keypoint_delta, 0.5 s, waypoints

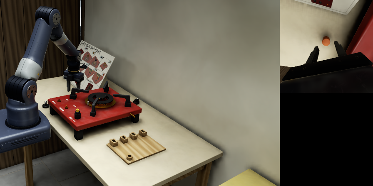R -327 798 1743, 0 100 -1, 92 0 -38, 54. Base. Camera 870, 4 41 91, 100 -9 0

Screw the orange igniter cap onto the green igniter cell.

R500550500500499502500499502 B500500500
